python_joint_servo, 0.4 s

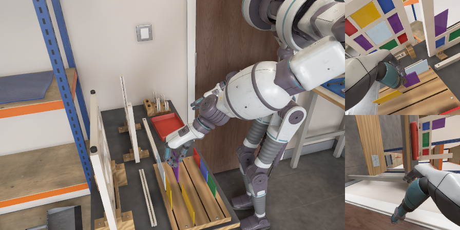R joints -38 6 -5 134 -28 -38 -25, 300 -268 -19, 37 -63 -69, 86 52 -1, 119, tips 21 -14 152, 30 130 154, 6 130 154. L joints -50 112 19 122 23 -37 102, 552 389 129, 5 -10 -99, -99 -14 -3, 0, tips 22 -51 153, 31 -69 151, 4 -71 155. Torso joints 567. Base. Camera 643 1110 774, -9 -85 -53, -99 13 -4
right.servo_j([-0.671, 0.109, -0.082, 2.344, -0.489, -0.659, -0.443])
right.gripper.move(0.119)
right.move_thumb(0.021, -0.014, 0.152)
right.move_index(0.030, 0.130, 0.154)
right.move_middle(0.006, 0.130, 0.154)
left.servo_j([-0.872, 1.958, 0.337, 2.121, 0.407, -0.638, 1.788])
left.gripper.move(0.000)
left.move_thumb(0.022, -0.051, 0.153)
left.move_index(0.031, -0.069, 0.151)
left.move_middle(0.004, -0.071, 0.155)
torso.move(0.567)
base.move(0.000, 0.000, 0.000)

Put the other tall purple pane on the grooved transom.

right.move_middle(0.006, 0.130, 0.155)
left.servo_j([-0.825, 2.127, 0.396, 2.184, 0.566, -0.716, 1.838])
left.move_thumb(0.026, -0.074, 0.144)
left.move_index(0.029, -0.053, 0.144)
left.move_middle(0.006, -0.060, 0.150)
